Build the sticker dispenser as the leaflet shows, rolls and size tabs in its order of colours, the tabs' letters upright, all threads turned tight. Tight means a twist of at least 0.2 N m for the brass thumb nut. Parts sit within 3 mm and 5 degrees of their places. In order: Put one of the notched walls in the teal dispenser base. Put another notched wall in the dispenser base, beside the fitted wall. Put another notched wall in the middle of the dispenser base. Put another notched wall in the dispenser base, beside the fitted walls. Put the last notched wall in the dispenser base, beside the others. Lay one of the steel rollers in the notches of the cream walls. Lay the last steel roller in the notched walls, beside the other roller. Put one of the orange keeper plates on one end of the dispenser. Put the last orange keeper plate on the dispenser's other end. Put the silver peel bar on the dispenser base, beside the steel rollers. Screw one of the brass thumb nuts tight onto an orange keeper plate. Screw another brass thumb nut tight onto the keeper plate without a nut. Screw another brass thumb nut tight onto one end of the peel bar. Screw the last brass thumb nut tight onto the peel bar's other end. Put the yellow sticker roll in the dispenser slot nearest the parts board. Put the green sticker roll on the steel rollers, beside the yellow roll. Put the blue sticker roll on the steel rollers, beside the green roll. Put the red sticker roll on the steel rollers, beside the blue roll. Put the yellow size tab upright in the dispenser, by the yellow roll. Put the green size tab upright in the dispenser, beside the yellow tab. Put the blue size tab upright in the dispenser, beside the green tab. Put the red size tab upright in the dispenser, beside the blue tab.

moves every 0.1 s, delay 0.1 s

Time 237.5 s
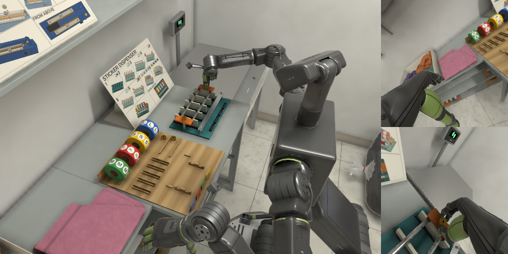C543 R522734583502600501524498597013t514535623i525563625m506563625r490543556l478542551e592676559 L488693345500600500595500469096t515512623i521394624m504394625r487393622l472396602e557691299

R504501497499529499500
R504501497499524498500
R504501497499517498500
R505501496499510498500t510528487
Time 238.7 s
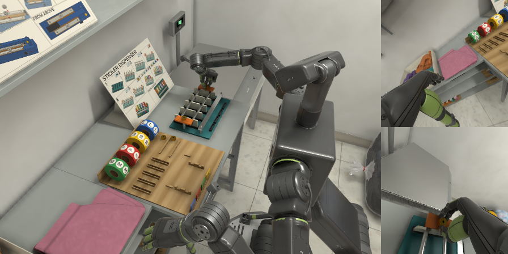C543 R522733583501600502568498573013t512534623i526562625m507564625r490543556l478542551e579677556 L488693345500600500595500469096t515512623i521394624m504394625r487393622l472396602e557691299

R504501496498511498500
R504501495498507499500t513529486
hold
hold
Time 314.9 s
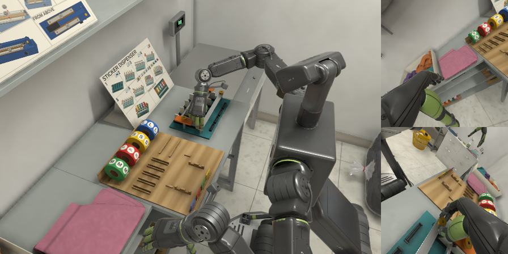C543 R514738512503600503460504408017t515533624i524566626m506564625r490542557l478542551e590674559 L488693345500600500595500469096t515512623i521394624m504394625r487393622l472396602e557691299

R501497500499538501500
R501498499499536500500
R501498499499534500500
R501498499500533500500
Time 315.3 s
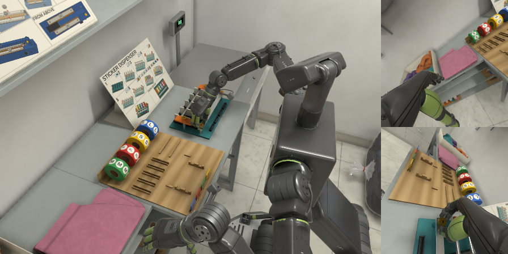C543 R514738511502600502413503451017t515533624i524566626m506563625r490542556l478542551e597673560 L488693345500600500595500469096t515512623i521394624m504394625r487393622l472396602e556691299

R501498498500534500500e500508501
R501499498500538500500e493515500 Le500501500
R501500499500542500500
R501500499500546500500
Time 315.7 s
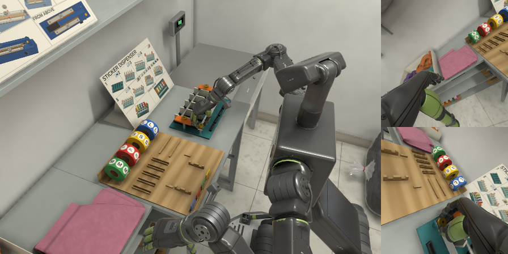C543 R514738511502600502400502498016t514533624i524565626m506563625r490542556l478542551e594677560 L488692345500600500595500469096t515512623i521394624m504394625r487393622l472396602e556691299

R500501499500550500500
R500501499500547499500
R500501499500537499500t504511497r499501499
R500501500500524499500t502505499i499497499m500498499e473500491
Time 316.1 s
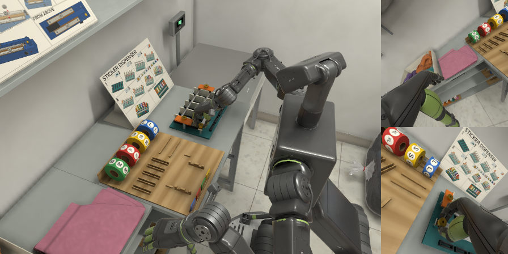C543 R513738511500600501422500563016t513533624i524565625m506563625r490542556l478542551e577680556 L488693345500600500595500469096t515512623i521394624m504394625r487393622l472396602e556691299

R500501501501511499500t501500500i500501500m500499500r500499500
R500500501501497499500t500498500i500503500m500502500r501499500
R500499501500483499500t500496500i500504500m500505500
R500498501500469499500t501493500i500505500m500507500r500499502l500499501
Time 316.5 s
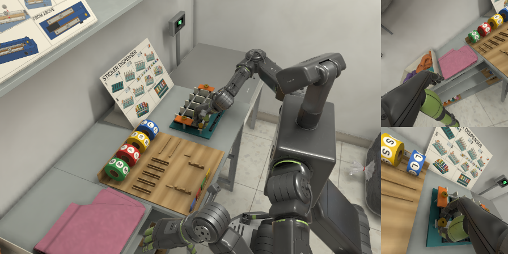C543 R513737511500600501424499565021t513530624i524568625m506564625r490542556l478542551e577679556 L488693345500600500595500469096t515512623i521394624m504394625r487393622l472396602e556691299

R501497501501457499500i500502500m500507501r500499504l500500503
R502496501501452500500t501496500m500503501l500499503e545493511
R501497501500454500500t501499500m501500500r500499506l501498506e536488506 Le501500500
R501498502500457499500m500499500e524485503 Le500501500
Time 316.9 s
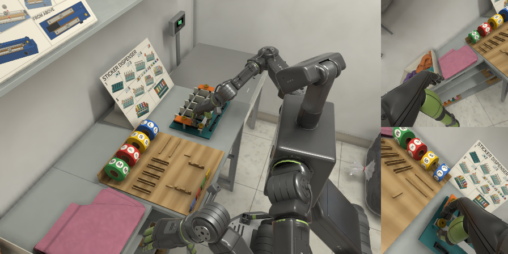C543 R513736511502600502400502503031t514524624i524570625m506570626r490541561l478540555e594676559 L488692345500600500595500469096t515512623i521394624m504394625r487393622l472396602e556691299

R500498502500461500500r500500504l500500503
R499498502499464500500r500500502l500500502
R499500502500465500500r500500502
R499499502500465500500e492496499
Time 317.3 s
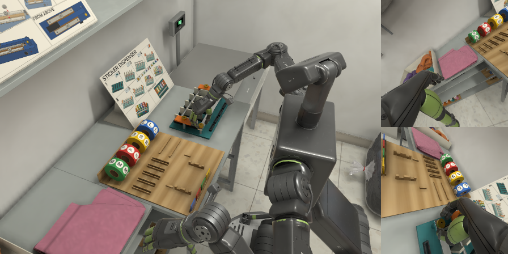C543 R514736511502600502411503454031t515524624i524570625m506570625r490540565l478539559e597673560 L488693345500600500595500469096t515512623i521394624m504394625r487393622l472396602e556691299

R499500501500465500500
R499499501500462500500
R500500500500457499500
R499500500500452499500
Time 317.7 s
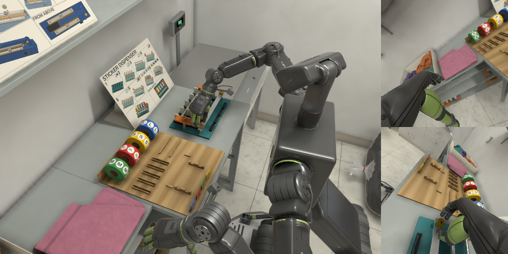C543 R513736512502600502451503413031t515524624i524570625m506570625r490540566l478539559e588674559 L488693345500600500595500469096t515512623i521394624m504394625r487393622l472396602e556691299

R499501499500449500500e458502489
R500501499500447500500
R500501499501447499500
R501502499501447499500e454500478
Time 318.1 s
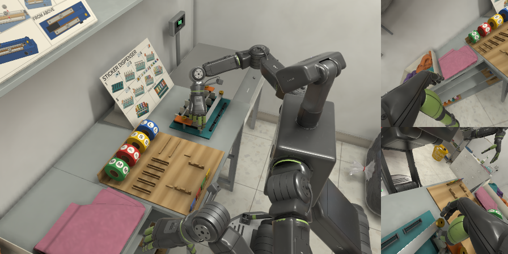C543 R513736511501600502526501403031t515524624i524570625m506570625r490540566l478539559e569675553 L488693345500600500595500469096t515512623i521394624m504394625r487393622l472396602e556691299

R501503500501447499500
R501503501501449499500t500505500i500495500m500495500e464498477
R500503501501458499500
R500502501501470500500t500505500i500495500m500495500
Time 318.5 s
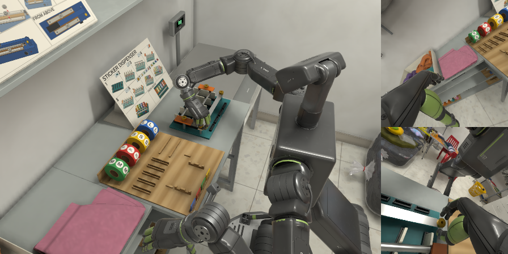C543 R513737511502600502586499449026t515526625i524567626m506567626r490540566l478539559e555675544 L488693345500600500595500469096t515512623i521394624m504394625r487393622l472396602e556691299

R501502501501484500500t500505500i500494500m500495500
R501500501t500504500i500499500m500495500
Rt500501499i499498499m500499499
Rt501505498i499497498m500498498r500500499
